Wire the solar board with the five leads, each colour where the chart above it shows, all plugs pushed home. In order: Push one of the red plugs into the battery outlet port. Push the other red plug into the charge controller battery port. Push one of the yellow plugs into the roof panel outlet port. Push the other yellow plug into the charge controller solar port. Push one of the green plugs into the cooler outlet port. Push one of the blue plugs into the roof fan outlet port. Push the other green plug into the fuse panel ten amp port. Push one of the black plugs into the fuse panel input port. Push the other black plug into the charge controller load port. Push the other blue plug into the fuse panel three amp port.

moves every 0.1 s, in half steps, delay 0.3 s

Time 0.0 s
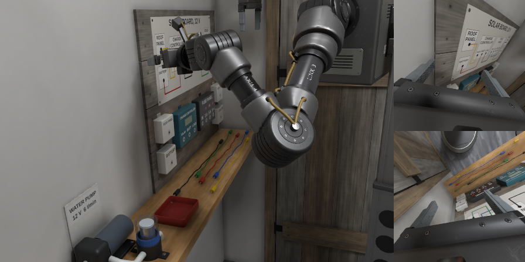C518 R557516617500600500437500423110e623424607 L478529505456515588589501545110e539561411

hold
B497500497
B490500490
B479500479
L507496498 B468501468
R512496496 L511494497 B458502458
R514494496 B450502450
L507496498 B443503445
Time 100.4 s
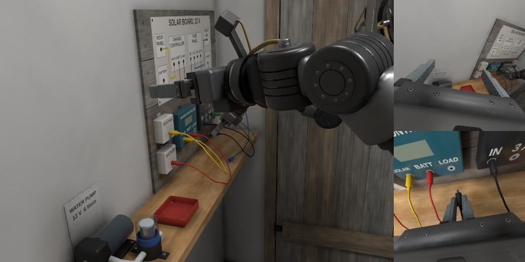C518 R510609568438575521531499595014e617590555 L491529399432515571572501569110e577561327

R490500505
R495500503
hold
hold
hold
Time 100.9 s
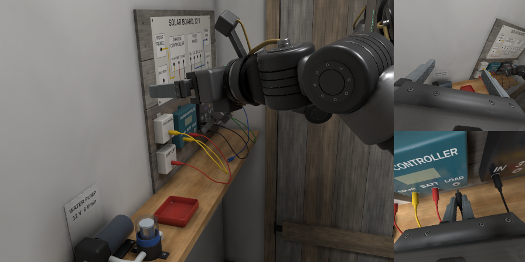C518 R502607569439576524536499593014e609585558 L491529400432515571572501569110e577561327

hold
hold
R493498502499500502500
R486498504
R481498506
R482500504
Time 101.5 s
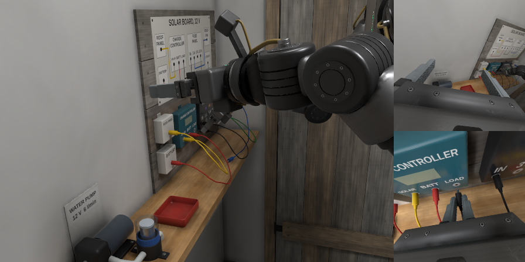C518 R502607569439575524536499593014e609585558 L491529400432515571572501569110e577561327

R481500506e484494499
R480500508e484494499
R474500508e479490499
R471500511
R473500510
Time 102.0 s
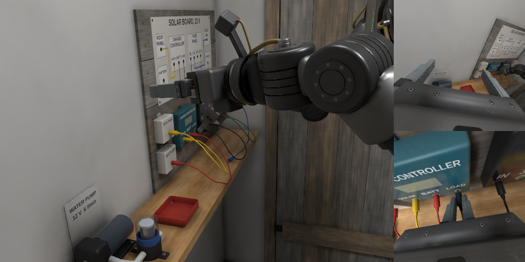C518 R498607570439575524536499593014e606584559 L491529400432515571572501569110e577561327

hold
R488500504
R495500503
R500500500
R505500497
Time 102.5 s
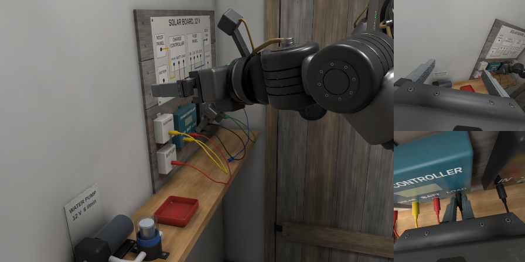C518 R497607571440576524536499593014e604582558 L492529399432514571572501569110e577561327

hold
hold
R503498497500500500500
hold
hold
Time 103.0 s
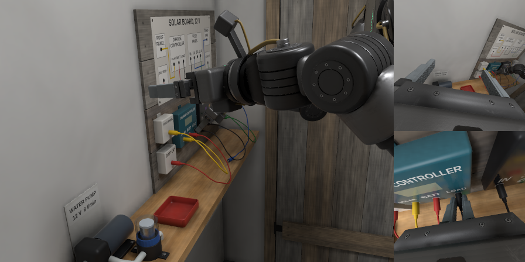C518 R497607571438575524536500593014e605583559 L490529400432515571572501569110e577561327

R501498498500500500518
R498498499
hold
hold
R500502500
R504500499
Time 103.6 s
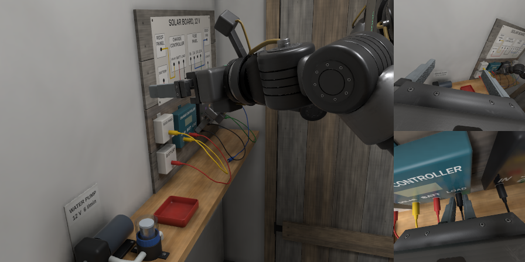C518 R497607571438575525537500593025e605583559 L491529400432515571572501569110e577561327

R515484492
R527466488498500499500
R540454494501496503500
R548458507504490508500
R560470530508482515500e553536467
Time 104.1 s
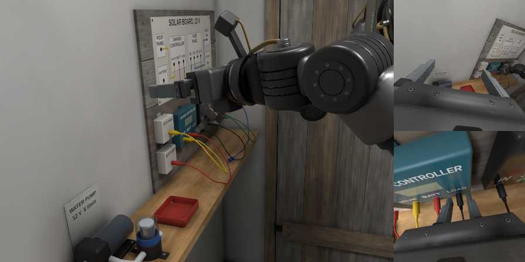C518 R498606571439575525537500593032e606583559 L491529400432515571572501569110e577561327

R568482550508474520500e560534471
R577494567508468521500e560522497
R580502577506466519500e561506537
R579516579503464511500e565492566
R570532574500464506500e574478590
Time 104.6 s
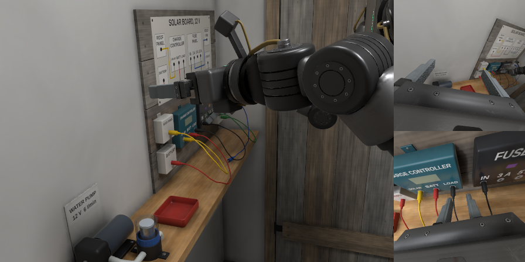C518 R510597574430568520526499596032e615590551 L491529399432515571572501569110e577561327

R558556568496464501500e570468593
R547578562495466496500
R532594549496466492500e527462570
R520602534497468491500e508460564
R508594509499470491500e493466548
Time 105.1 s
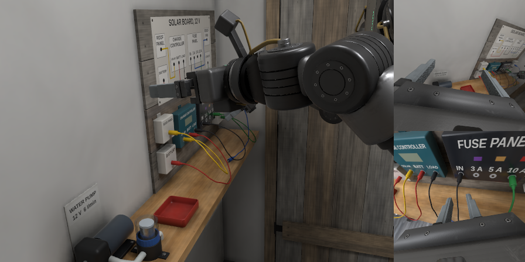C518 R527603591421561499498498600032e631588566 L491529400432515571572501569110e577561327

R499580483500472494500e483472532
R490564453501474496500e482484515
R488552433503474499500e484490510
R488538422502476501500e492496506
R490524423502480501500e494500498
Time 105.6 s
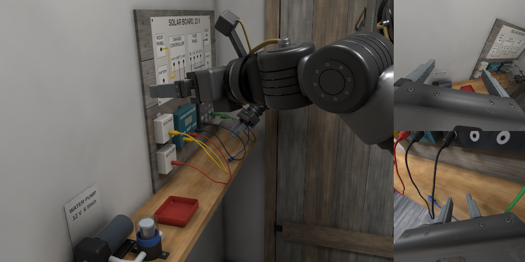C518 R532625597428565477471501596032e633580579 L491529400432515571572501569110e577561327

R495514427500484500500e497508489
R497506434500488500500
R499502445500490500500
R499500460
R501500479500496500500
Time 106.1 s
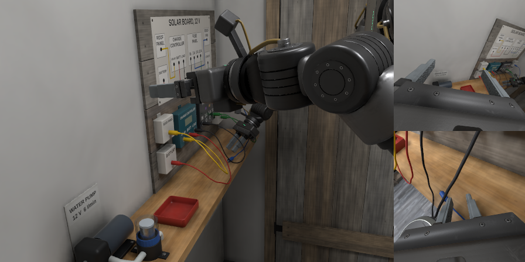C518 R529634580433566465454500589032e631579580 L491529400432515571572501569110e577561327

R501500492
hold
R500500500
hold
hold
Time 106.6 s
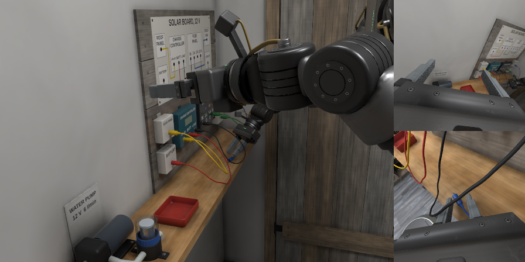C518 R529634571435566462450500586032e631581577 L491529399432515571572501569110e577561327

R496506492
R494512487
R492520485
R493522489
R494518492e497498503
R497512497e499494508
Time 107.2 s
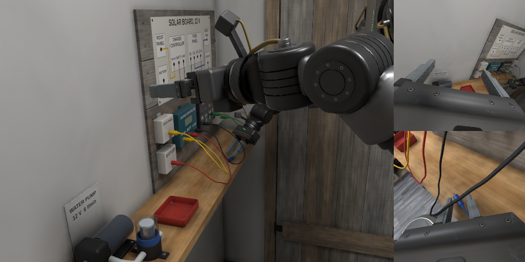C518 R528635570435566462450500586032e630581576 L491529400432515571572501569110e577561327

hold
hold
R502502501
R502502501500500500468
hold
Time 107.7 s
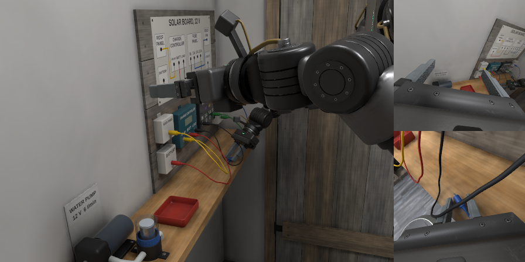C518 R527639569435566462449500586032e629581577 L491529400432515571572501569110e577561327

hold
hold
hold
hold
R499500502
R502494513
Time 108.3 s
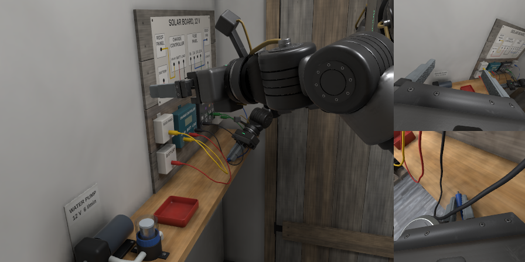C518 R527639568435566462449500586014e630581577 L491529399432515571572501569110e577561327

R508484528500502500500
R515474551502506501500
R522472568502512501500
R529476583504522499500
R530476588506530500500
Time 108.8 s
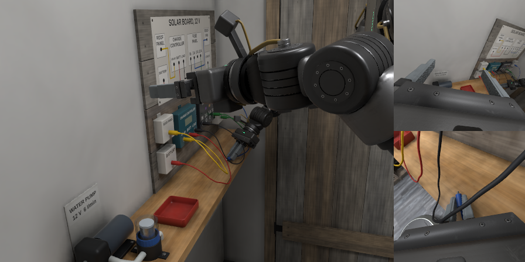C518 R528638571435566462450500587014e630580578 L491529399432515571572501569110e577561327

R529476579508536501500e557506500
R522472566508538501500e552512490
R518468552508540501500
R513460542508538503500
R509452530508538503500
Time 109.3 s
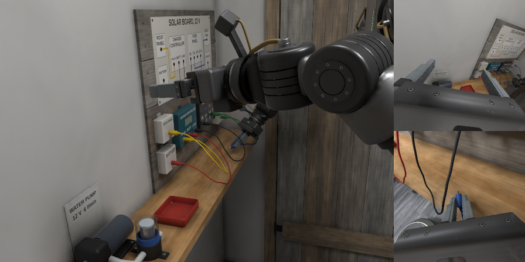C518 R534632590429567478467496594014e640578583 L491529400432515571572501569110e577561327

R504446525506538502500
R497440516506540502500
R487436506504538501500e489518475
R471436499504538501500
R456440494504538501500
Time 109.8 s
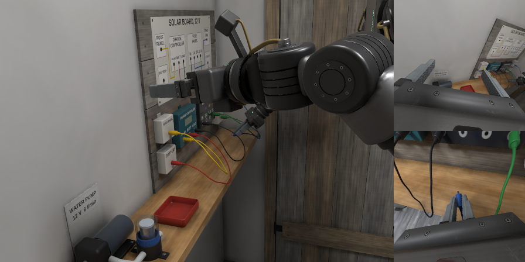C518 R537621599426567506499490600014e650581579 L491529400432515571572501569110e577561327

R439454493504532501500
R430468496502526501500
R429486506500516500500
R437498511
R451506513e456492500
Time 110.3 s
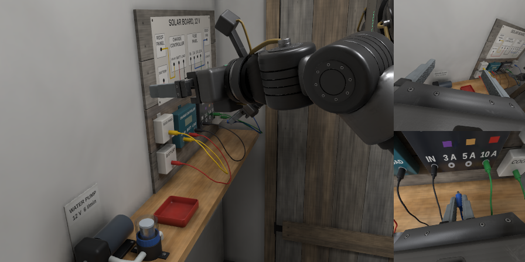C518 R530607599431566530530488595014e641585573 L491529399432515571572501569110e577561327

R467506510
R484504505
hold
hold
R500500500
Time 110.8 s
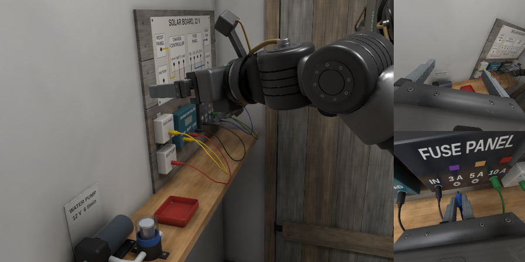C518 R516606601433566535536488592014e627584572 L491529400432515571572501569110e577561327

hold
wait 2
R492500504
R485500508
R480500508
R481502506
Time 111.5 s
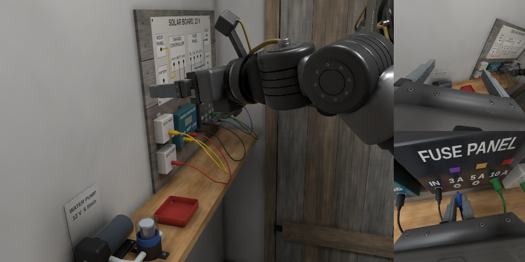C518 R515606602433566535536488592014e627583573 L491529400432515571572501569110e577561327

R481500506
R480500508
R476500509
R471500511
R473500510
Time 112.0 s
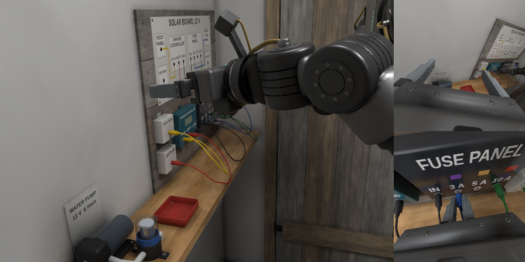C518 R511607603433566535536488592014e623582573 L491529400432515571572501569110e577561327

hold
R490500505
R497500503
R502500501
R505500497501500503500
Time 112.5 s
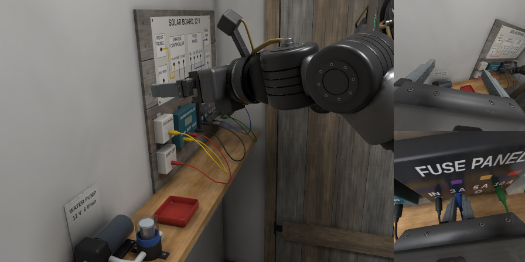C518 R509607604434567535536487592014e620581574 L492529399432515572572501569110e577561327

R505500497e506506494
hold
hold
hold
R502500501500500500518 L502500501
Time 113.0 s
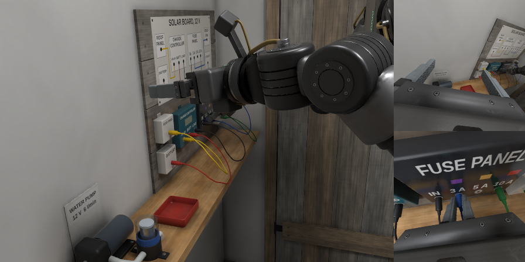C518 R509607604433565535536487592014e621581574 L490529400432515571572501569110e577561327

R498500499
hold
hold
L500500500
R503498499
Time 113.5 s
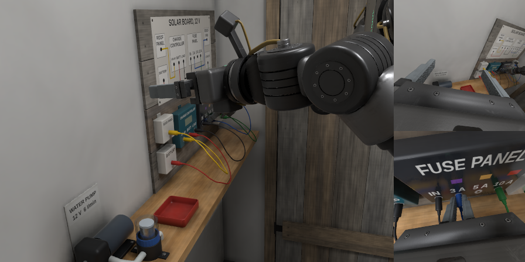C518 R509607604433565535536487592014e621581573 L491529400432515571572501569110e577561327

R513484492
R526470485
R540454480
R548444476
R557442473501500503500e524524472
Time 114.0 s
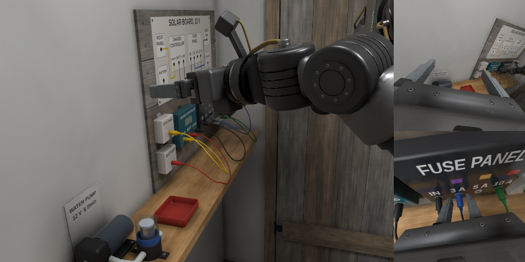C518 R510606604433565535536487592032e622582573 L491529400432515571572501569110e577561327

R564444471503500505500e523530461
R566452473503500505500e519530456
R556460478e501526458
R541472484501500503500e489516463
R527480490e483512473
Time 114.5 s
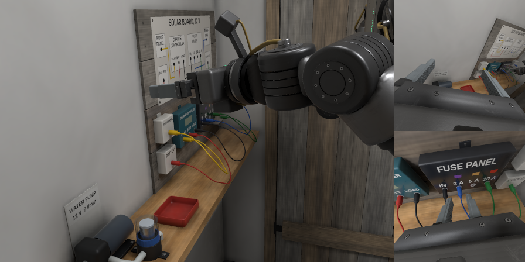C518 R522593598432564536536487592032e628586569 L491529400432515571572501569110e577561327

R514490496e487506483
R504496499500502500500e490502491
Re495502496
hold
L500498500
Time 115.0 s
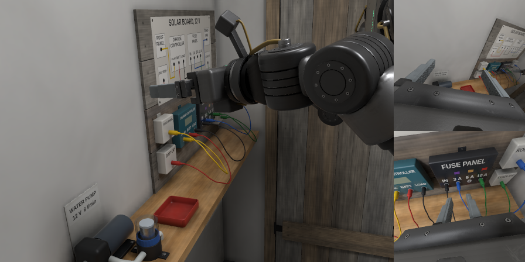C518 R531586594430561537537487592032e627590561 L491529400432515571572501569110e577561327

hold
R500500500
hold
hold
hold
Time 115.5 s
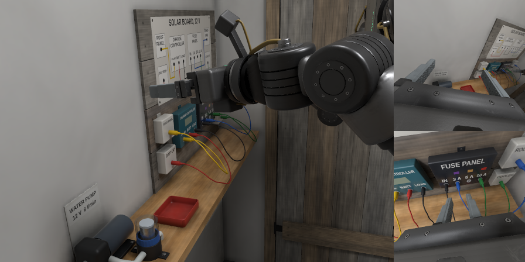C518 R531586594431561537538487592032e626590560 L491529400432515571572501569110e577561327

hold
hold
hold
hold
hold
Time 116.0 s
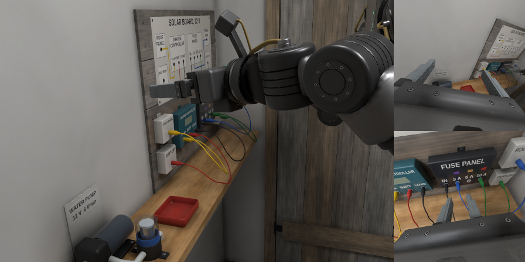C518 R532586594431561537538487592032e626590560 L491529400432515571572501569110e577561327

done
